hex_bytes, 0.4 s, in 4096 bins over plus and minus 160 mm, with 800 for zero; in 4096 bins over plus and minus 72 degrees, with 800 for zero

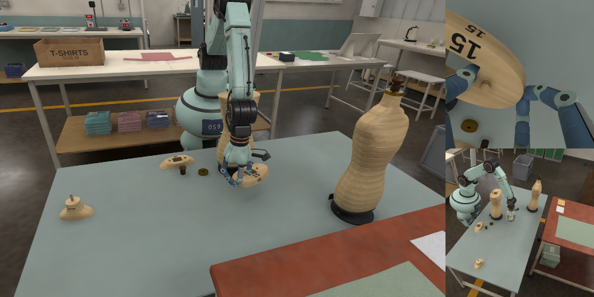R 63 547 741, -2 100 -2, -72 -3 -70, 39, tips 0 -61 146, 7 8 144, -6 9 143. Base. Camera 635, 2 49 87, 100 -3 0

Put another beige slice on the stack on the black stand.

A1D7A654B7F38144ABD4D8008008008177F68187E17F880D800800800
